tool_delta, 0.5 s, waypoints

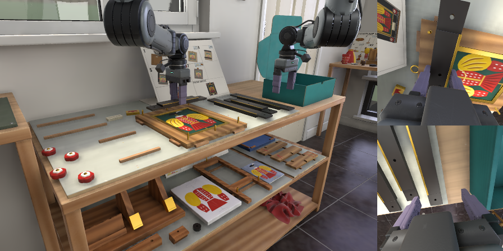R 397 234 1025, 0 100 0, 79 0 62, 94. L -42 256 932, 0 100 0, 62 0 -79, 44. Base. Camera 326, 0 36 93, 100 1 0

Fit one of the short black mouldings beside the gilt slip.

R500500500 L493490501500500500487 B500500500
